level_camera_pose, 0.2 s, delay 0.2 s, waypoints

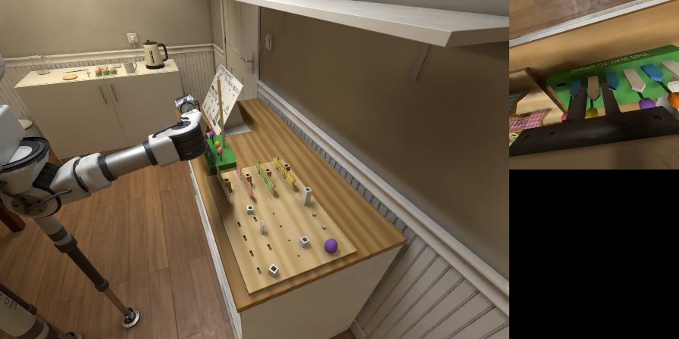R -210 604 922, 26 96 9, -36 1 93, 27. Base. Camera 1498, 0 62 78, 100 -1 0
R447651481526596509464501593027 B500500500

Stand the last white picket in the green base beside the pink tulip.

R450636478526596508464502593027
